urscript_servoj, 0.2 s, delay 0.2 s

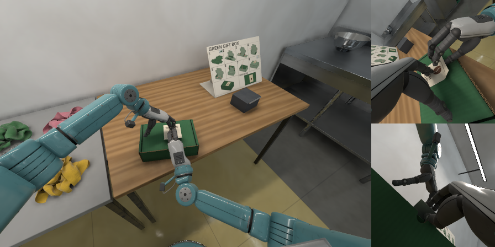R joints 20 10 -60 85 82 58 -75, 520 -14 884, 94 2 -34, 34 8 94, 18, tips 16 31 123, 22 64 125, 4 64 125. L joints 69 15 -63 66 76 -69 -38, 560 39 877, -1 11 -99, -21 97 11, 96, tips 15 12 123, 21 -105 125, 5 -107 125. Torso joints 305. Base. Head -8 47. Camera 147 -12 1360, 68 -10 -73, -15 -99 0
servoj([0.3578, 0.1744, -1.0500, 1.4848, 1.4244, 1.0062, -1.3036]) # right
rq_move(208) # right
set_thumb([0.016, 0.031, 0.123]) # right
set_index([0.022, 0.064, 0.125]) # right
set_middle([0.004, 0.064, 0.125]) # right
servoj([1.2120, 0.2642, -1.1026, 1.1472, 1.3218, -1.2079, -0.6585]) # left
rq_move(0) # left
set_thumb([0.015, 0.012, 0.123]) # left
set_index([0.021, -0.105, 0.125]) # left
set_middle([0.005, -0.107, 0.125]) # left
set_torso([0.305])
set_base([0.000, 0.000, 0.0000])
set_head([-0.1477, 0.8205])

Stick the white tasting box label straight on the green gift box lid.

servoj([0.3577, 0.1748, -1.0510, 1.4812, 1.4247, 1.0050, -1.3023]) # right
rq_move(181) # right
set_thumb([0.015, 0.022, 0.124]) # right
set_index([0.022, 0.065, 0.125]) # right
servoj([1.2159, 0.2525, -1.1152, 1.1224, 1.3173, -1.2241, -0.6615]) # left
set_index([0.021, -0.105, 0.124]) # left
set_middle([0.005, -0.102, 0.126]) # left
set_base([0.000, 0.000, 0.0001])
